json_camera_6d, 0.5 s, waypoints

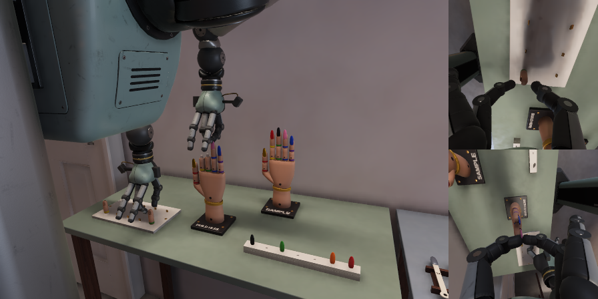R -36 -21 820, 0 99 16, -43 15 -89, 0, tips 0 -10 129, 23 83 144, 0 6 131, -23 78 145. L -234 175 884, 5 96 27, 43 -26 86, 26, tips 0 23 145, 23 -102 129, 0 -21 146, -23 -103 129. Base. Camera 473, -5 -96 -27
{"right": {"position": [-0.036, -0.021, 0.820], "rotation": [0.900, 0.073, -0.429, -0.435, 0.146, -0.889], "gripper": 0.000, "thumb": [0.000, -0.010, 0.129], "index": [0.023, 0.083, 0.144], "middle": [0.000, 0.006, 0.131], "ring": [-0.023, 0.078, 0.145]}, "left": {"position": [-0.234, 0.175, 0.884], "rotation": [-0.903, -0.074, 0.423, 0.427, -0.264, 0.865], "gripper": 0.026, "thumb": [0.000, 0.023, 0.145], "index": [0.023, -0.102, 0.129], "middle": [0.000, -0.021, 0.146], "ring": [-0.023, -0.103, 0.129]}, "base": [0.000, 0.000, 0.000]}

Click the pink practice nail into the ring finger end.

{"right": {"position": [-0.036, -0.022, 0.820], "rotation": [0.900, 0.073, -0.429, -0.435, 0.146, -0.888], "gripper": 0.013, "thumb": [0.000, -0.018, 0.129], "index": [0.023, 0.091, 0.138], "middle": [0.000, 0.015, 0.131], "ring": [-0.023, 0.087, 0.140]}, "left": {"position": [-0.233, 0.202, 0.892], "rotation": [-0.903, -0.074, 0.424, 0.428, -0.265, 0.864], "gripper": 0.016, "thumb": [0.000, 0.017, 0.145], "index": [0.023, -0.101, 0.130], "middle": [0.000, -0.015, 0.146], "ring": [-0.023, -0.103, 0.129]}, "base": [0.000, 0.000, 0.000]}
